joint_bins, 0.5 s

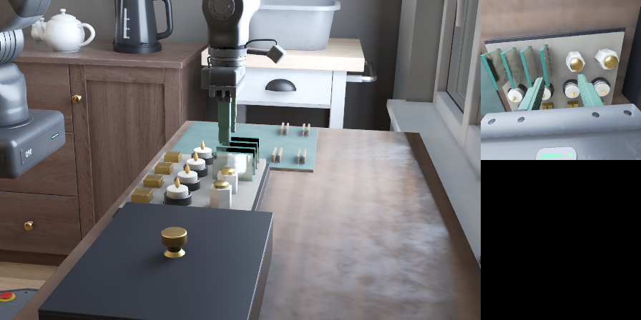R joints 11 48 71 0 61 -12, 616 -172 148, 0 0 -100, 1 -100 0, 52. Torso joints 435. Base. Camera 800 -1253 464, -14 94 -32, 99 15 1

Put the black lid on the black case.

166 144 94 128 146 89 122 128 128 128 128
